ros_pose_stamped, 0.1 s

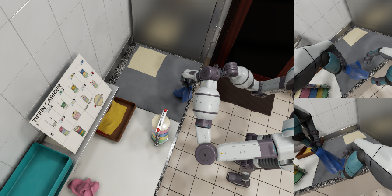R 666 -100 139, 32 67 -67, 90 -43 -1, 60, tips 21 18 154, 30 98 155, 6 98 155. L 719 -21 232, 0 0 -100, -98 20 -1, 0, tips 20 -48 153, 29 -64 155, 5 -62 155. Base. Camera 629 892 1519, 20 -47 -86, -92 -39 0
right_pose: {position: {x: 0.6660, y: -0.1005, z: 0.1389}, orientation: {x: -0.774, y: -0.486, z: -0.343, w: 0.218}}
right_gripper: {position: 0.0601}
right_thumb: {thumb_x: 0.0213, thumb_y: 0.0176, thumb_z: 0.1536}
right_index: {index_x: 0.0298, index_y: 0.0982, index_z: 0.1549}
right_middle: {middle_x: 0.0058, middle_y: 0.0981, middle_z: 0.1546}
left_pose: {position: {x: 0.7194, y: -0.0212, z: 0.2324}, orientation: {x: -0.632, y: 0.775, z: -0.002, w: 0.002}}
left_gripper: {position: 0.0000}
left_thumb: {thumb_x: 0.0197, thumb_y: -0.0477, thumb_z: 0.1533}
left_index: {index_x: 0.0290, index_y: -0.0640, index_z: 0.1551}
left_middle: {middle_x: 0.0054, middle_y: -0.0619, middle_z: 0.1548}
base: {forward: 0.0000, left: 0.0000, turn_left: 0.000}

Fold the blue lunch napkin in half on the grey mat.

right_pose: {position: {x: 0.6685, y: -0.0928, z: 0.1269}, orientation: {x: -0.774, y: -0.486, z: -0.342, w: 0.219}}
right_thumb: {thumb_x: 0.0215, thumb_y: 0.0176, thumb_z: 0.1537}
right_index: {index_x: 0.0306, index_y: 0.0989, index_z: 0.1548}
right_middle: {middle_x: 0.0059, middle_y: 0.0979, middle_z: 0.1547}
left_pose: {position: {x: 0.7193, y: -0.0211, z: 0.2324}, orientation: {x: -0.632, y: 0.775, z: -0.002, w: 0.002}}
left_thumb: {thumb_x: 0.0242, thumb_y: -0.0724, thumb_z: 0.1438}
left_index: {index_x: 0.0292, index_y: -0.0470, index_z: 0.1482}
left_middle: {middle_x: 0.0065, middle_y: -0.0536, middle_z: 0.1505}
base: {forward: 0.0000, left: 0.0001, turn_left: 0.000}
